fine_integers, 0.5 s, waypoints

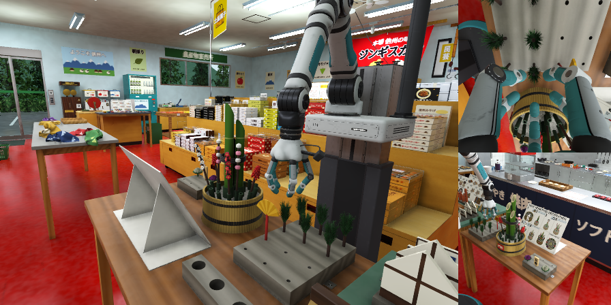R 525 117 930, 0 0 -100, 59 -81 0, 54, tips 0 -35 146, 33 -11 147, 21 28 147, -21 28 147, -33 -11 146. Base. Camera 1084 580 1190, -58 -78 -22, -80 59 2
52477,11740,92976,29855,9697,-61,5406,0,-3502,14635,3342,-1090,14687,2086,2789,14669,-2080,2845,14668,-3276,-1114,14619,0,0,0

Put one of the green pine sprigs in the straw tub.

52075,12037,89976,29816,9680,-20,5404,0,-3511,14633,3365,-1063,14598,2100,2796,14664,-2105,2812,14668,-3285,-1126,14614,5,-16,0
